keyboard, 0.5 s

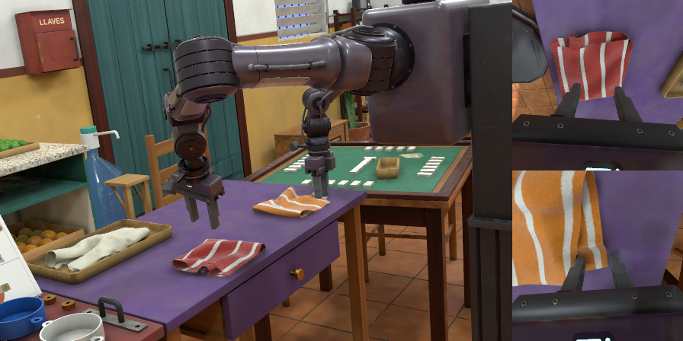R 143 526 1756, -2 100 -2, 51 3 86, 37. L -164 424 1309, 1 95 31, -80 -18 58, 50. Base. Camera 1341, -3 24 97, 99 11 0

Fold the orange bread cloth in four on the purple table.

R> f4 s1
